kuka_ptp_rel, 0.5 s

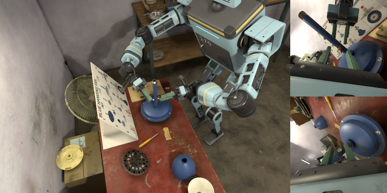R joints 99 19 -79 63 -53 59 32, 590 34 886, -13 84 -53, -19 -54 -82, 36. L joints 100 32 -119 119 -37 -82 -128, 526 67 880, 96 -29 -1, -15 -46 -87, 48. Torso joints 392. Camera 958 695 1733, -31 -60 -74, -83 54 -9

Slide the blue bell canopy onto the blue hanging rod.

R: PTP_REL {A1 3.79, A2 10.07, A3 2.07, A4 8.51, A5 1.97, A6 4.89, A7 2.79}
L: PTP_REL {A1 1.68, A2 14.71, A3 3.44, A4 4.83, A5 6.61, A6 7.45, A7 14.00}
